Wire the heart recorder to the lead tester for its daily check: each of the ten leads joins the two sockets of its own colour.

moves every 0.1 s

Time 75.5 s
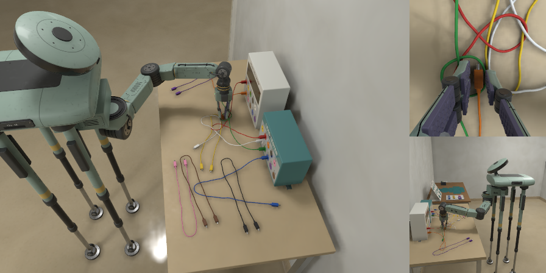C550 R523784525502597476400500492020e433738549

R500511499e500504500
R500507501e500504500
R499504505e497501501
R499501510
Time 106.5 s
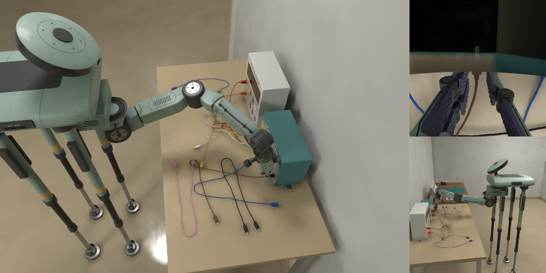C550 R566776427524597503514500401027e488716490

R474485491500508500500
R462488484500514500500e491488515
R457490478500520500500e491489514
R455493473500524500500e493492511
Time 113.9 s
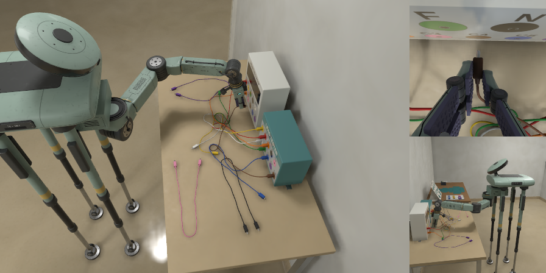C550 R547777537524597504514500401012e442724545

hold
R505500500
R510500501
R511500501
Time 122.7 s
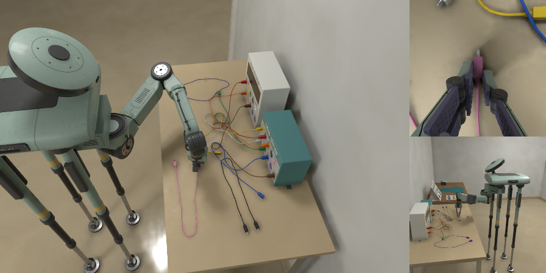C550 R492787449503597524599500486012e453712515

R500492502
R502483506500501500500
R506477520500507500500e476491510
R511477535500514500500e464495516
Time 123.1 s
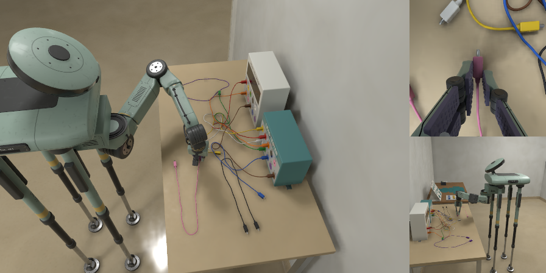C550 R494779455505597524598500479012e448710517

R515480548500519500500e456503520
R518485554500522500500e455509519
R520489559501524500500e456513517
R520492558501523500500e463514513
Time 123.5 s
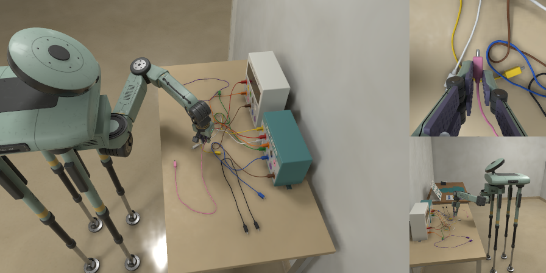C550 R501773478512597521586500450012e429713526

R521493558501523500500e468513510
R522494559501524499500e472515508
R523497558501523499500e480516506
R524498557501522499500e489514504
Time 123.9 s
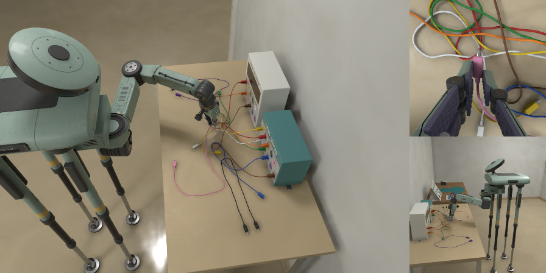C550 R511771503518597516565500424012e418720529

R525500557500522500500e496514503
R527500559501523500500e503513502
R529502557501522499500e510513501
R531503555501521499500e518510499
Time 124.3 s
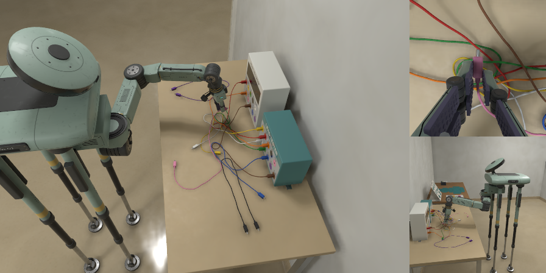C550 R522771527522597508538499407012e419725530

R534506552501520499500e527510497
R537508549501518499500e535508494
R537510540501513499500
R535511528502508499500
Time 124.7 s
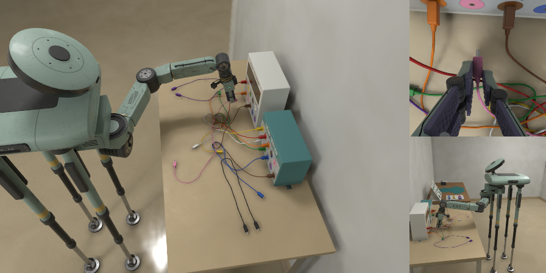C550 R537775546524597503516499401012e432729528

R529508515
R521505505
R512502501
R505501499500500500500
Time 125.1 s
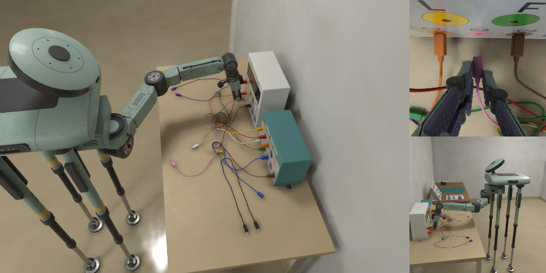C550 R544777549525597504514500401012e442731524

hold
hold
hold
hold
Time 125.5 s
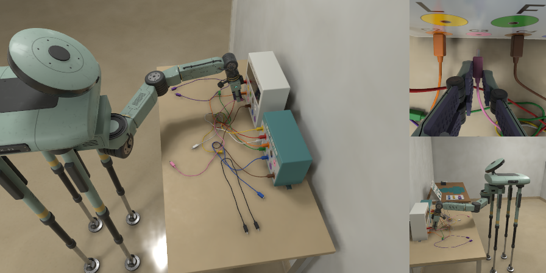C550 R544777549524597504514500401012e443731524

R507501500e506496497
R513501501
R514500501
R510501501
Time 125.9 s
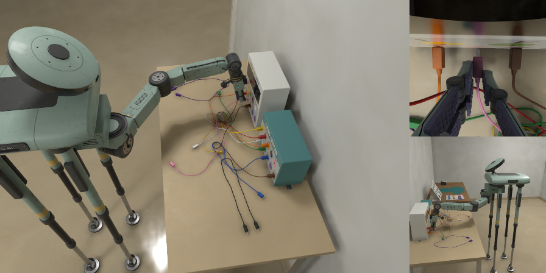C550 R549777549524597503514500401012e447730522

R508500501
R508500501
R512500501
R515500502
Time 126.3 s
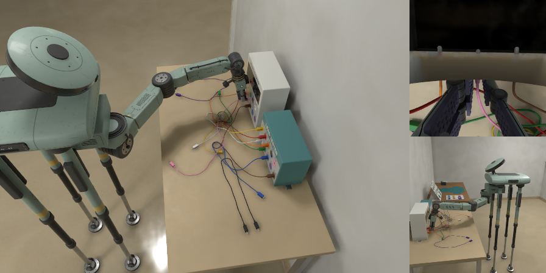C550 R550777550522597503514500401012e451730520

R515501502
R512501501
hold
hold
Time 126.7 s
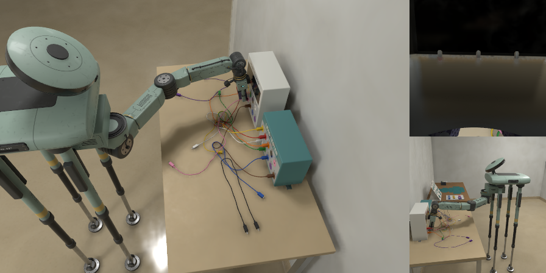C550 R552777550522598503514500401012e454729518

R505500500
R500500499
R499500499
R499500499
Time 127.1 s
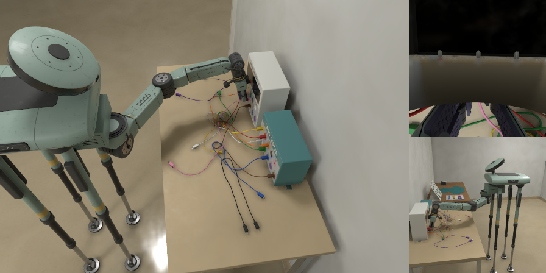C550 R551777550524597504514500401012e451730520

hold
hold
R499500499499500500510
R499500499499500500509
hold
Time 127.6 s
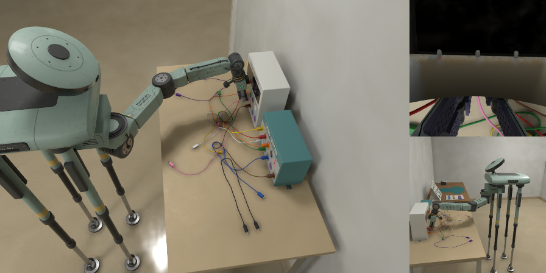C550 R551777550524597503515500401017e451730520

hold
R498496500500500500513
R496490499500499500500
R487487500500493500500
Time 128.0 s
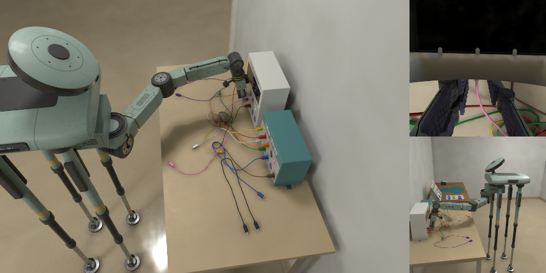C550 R550775550524597503515500401029e450729521

R475489502500483500500e470491512
R467493508500472500500e466491514
R465496513500465500500e468490511
R468500518499461500500
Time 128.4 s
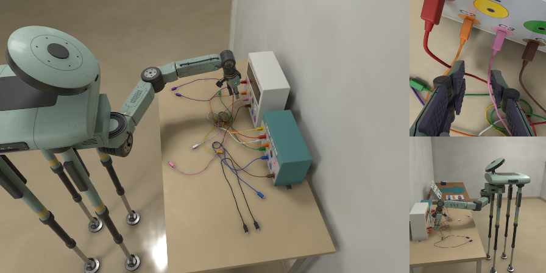C550 R538772552522597512549500413034e437726526

R471502522499459501500
R475502523499460501500
R476504526500459501500e497496500
R479506525500463500500e501496500
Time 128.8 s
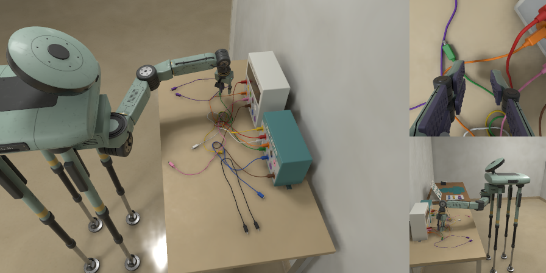C550 R527773562511597522590500456034e433724527

R483507522500467500500e503499499
R488509517500476500500e504501499
R493510511500486501500e504504499
R496508506500493501500
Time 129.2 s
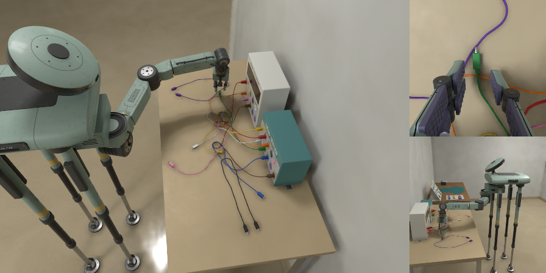C550 R521776570502597524600500492034e434725527

R499504502
hold
hold
R501504503500500500486
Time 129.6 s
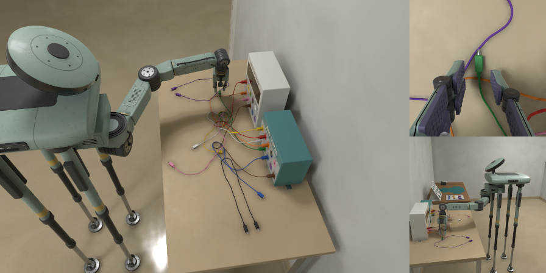C550 R521777571501597524600500494034e435725527

R502509506500498500500
R502512507
R502512506500498499500
R501513504
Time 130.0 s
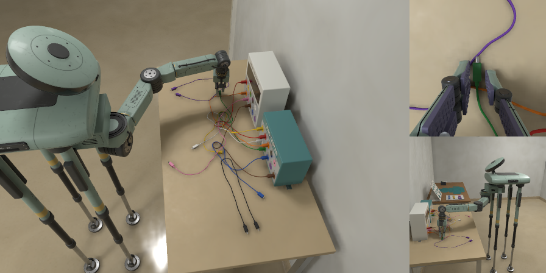C550 R522782574501597524600500497020e437728526

R501513501
R501511500
R500507499
R499504495
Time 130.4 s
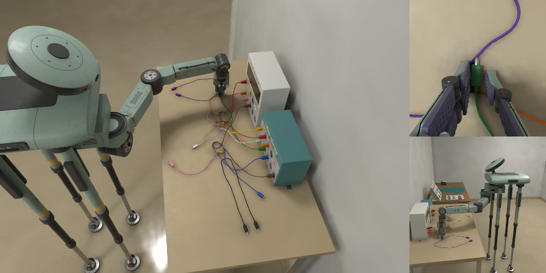C550 R522787573501597524600499497020e437730527

R499502492
R500501493
hold
hold
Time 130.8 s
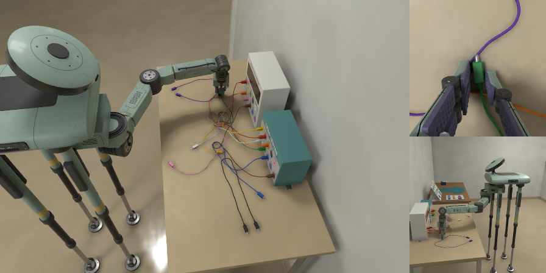C550 R522787571501597524600499496020e435731527

hold
R500501496
R500501493e499496501
R500501492
R500501492
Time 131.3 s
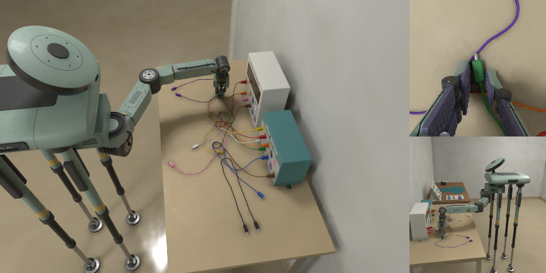C550 R522787569501597524600499496020e435730527

R500501495
R500501497
hold
hold
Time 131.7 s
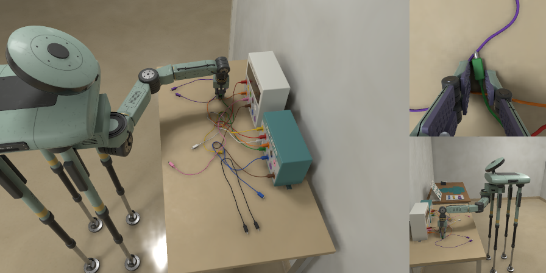C550 R522787568501597524600499496020e434730527

R500501498
R499501496
hold
hold
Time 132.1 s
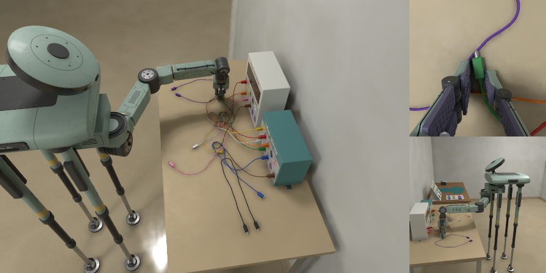C550 R521787567501597524600499496020e433730528

hold
R500501500500500500480
hold
hold
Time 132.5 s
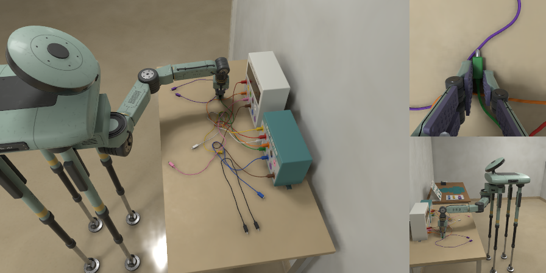C550 R521787566501597524600500496013e433730528

hold
hold
hold
hold
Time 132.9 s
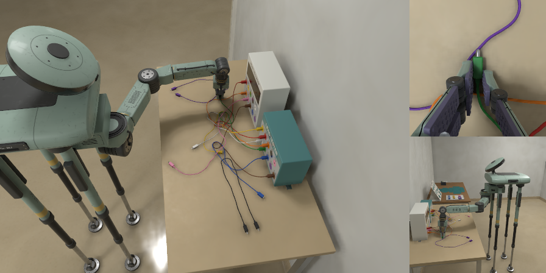C550 R521787567501597524600500496012e433730528

hold
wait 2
R500492500
R500482498500501500500
R502471493500507500500
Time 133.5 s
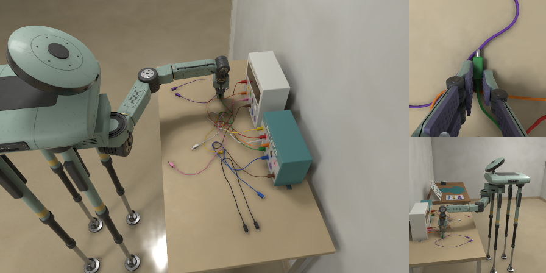C550 R521784566502597524600499496012e433728528

R504466487500515500500
R505469482500526501500e491484500
R507473478500535500500e488486501
R509477477500540500500e488491501
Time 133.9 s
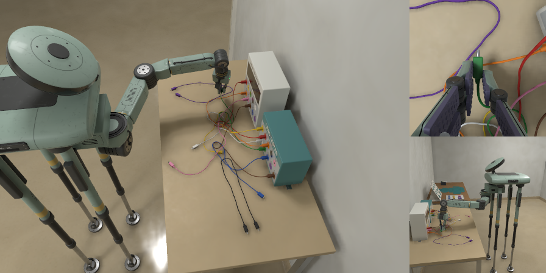C550 R523770559509597522592500462012e430722528

R510481478500541500500e492496501
R512485479499541500500e499501501
R515488479499541500500e505504500
R520489479500541500500e513503498
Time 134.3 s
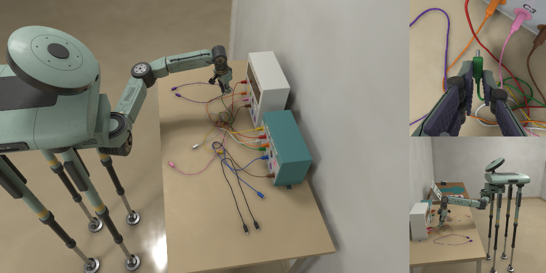C550 R528763550520597513554499416012e428722528

R524492480500538500500e518501495
R529497484500527500500
R533501489500516500500
R529503495501507500500
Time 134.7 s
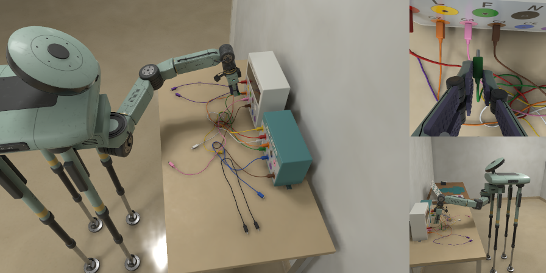C550 R540761543523597503516499401012e439722525

R520503499
R509501501
hold
hold
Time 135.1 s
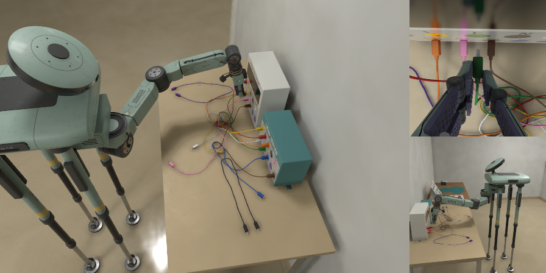C550 R546762543523597504514500401012e445723523

hold
R505500501
R510500502
R512501502
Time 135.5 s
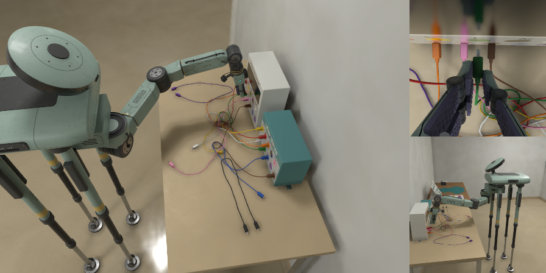C550 R548762543523597503514500401012e447723521

R509500502
R508500501
R508500501
R511500501
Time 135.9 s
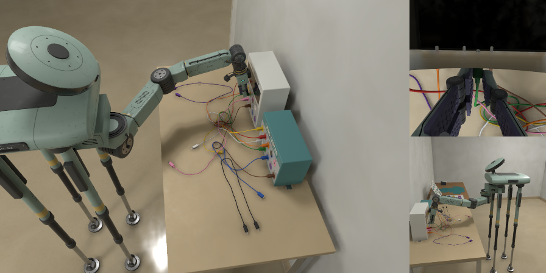C550 R551762544523597503514500401012e452723519

R514500502
R514500502
R511500501
hold
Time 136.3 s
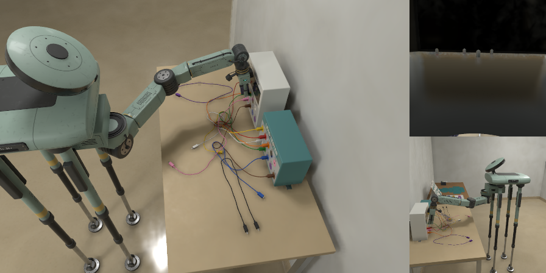C550 R552762544521598503514500401012e456722516

hold
R504500501e493498504
R499500500e487498508
R498500499
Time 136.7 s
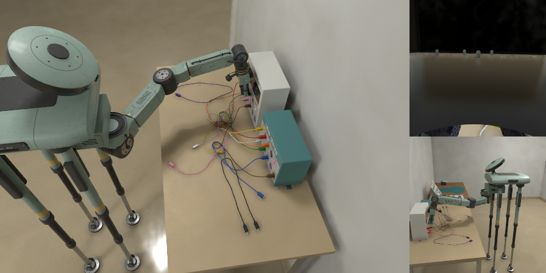C550 R552762544522597504514500401012e454722518

hold
hold
R499499499499501500510
R499499499499501500509
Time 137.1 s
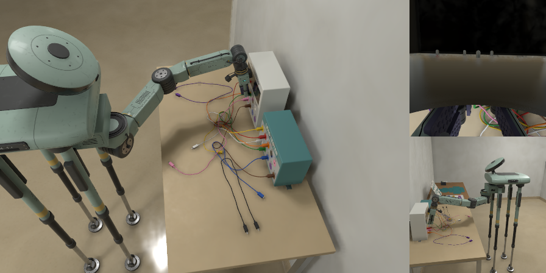C550 R552762544524597504514500401012e452722519

hold
R499500500500500500500
R499499500500500500513
R497493500500499500500
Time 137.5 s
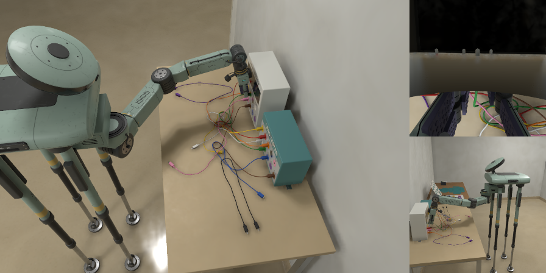C550 R552762544524597503514500401021e452722519

R492486500500497500500
R477486501500489500500
R462489504500480500500e460492517
R453494507500472500500e452492517
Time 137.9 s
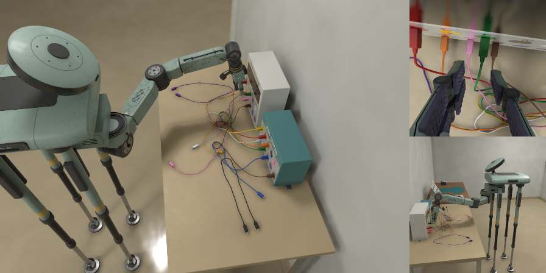C550 R543757544523597507529500404034e442719523

R449498509499467500500e452492514
R448502511499463500500
R449504512499463501500
R449507513499462501500e463495505
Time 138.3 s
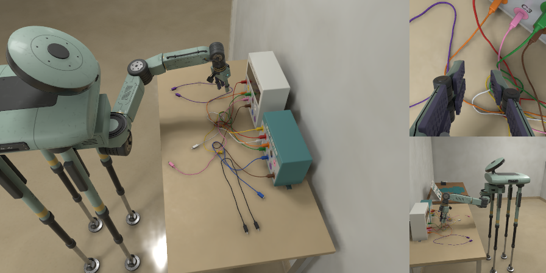C550 R521757549517597518572500431034e423717528

R451508514499461501500e467496503
R453509515500461501500e470496501
R453511516500461501500e472497500
R453512516499461500500e473498500
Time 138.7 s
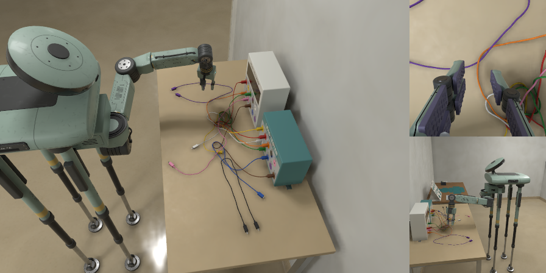C550 R501761555505597524598500480034e409715529

R454513516499461500500e477501500
R456514516500461501500e479502499
R457515516500460501500e481503499
R457516516500460500500e481504499
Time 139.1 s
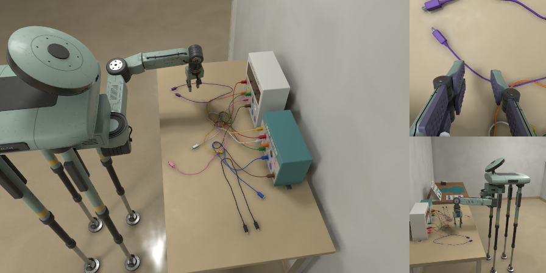C550 R482767562491597523593500537034e399716529

R460517515500462500500e483505499
R467518513499466501500e489508500
R474518511500470501500e492507500
R483516507500480500500
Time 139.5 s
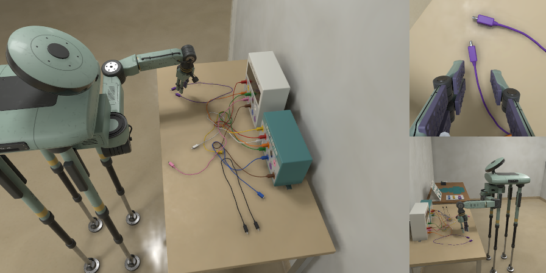C550 R468774568481597515563500578034e394719529

R490512503500487500500
R497506501
hold
R500500500500500500500
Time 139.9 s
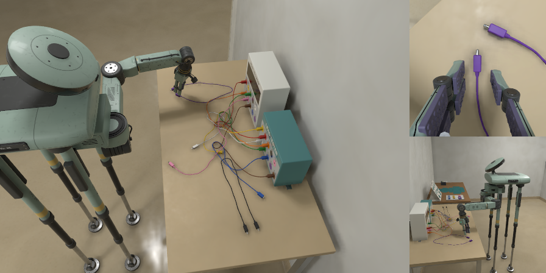C550 R465777569480597513553500585034e393721529

hold
R500502500
R500510500500501500500
R500518499500501500494
R500520499500501500500
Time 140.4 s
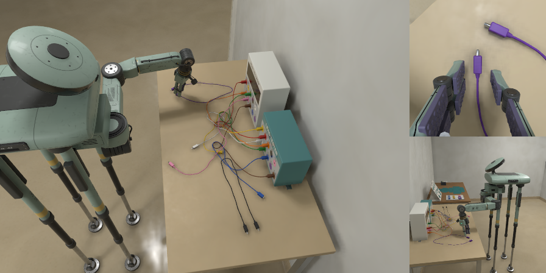C550 R465781568480597513554500584033e393723529

R500516500500501500490
R500511500
R500508500
hold
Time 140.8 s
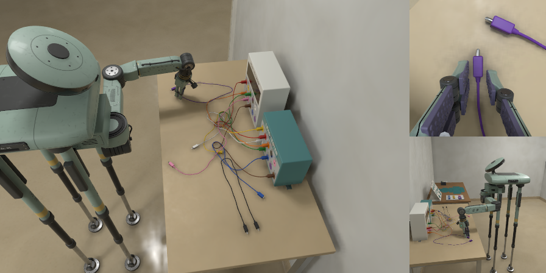C550 R465787568480597513554500584023e392726529

hold
R500501500501500500477
hold
R500501501
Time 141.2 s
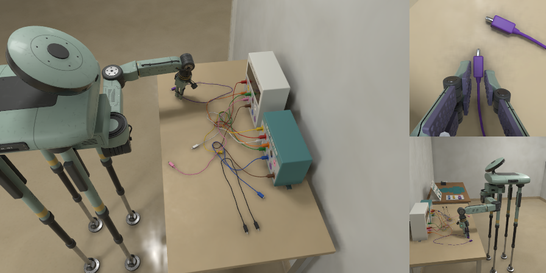C550 R465787568480597514555500584013e392726529

hold
hold
hold
hold
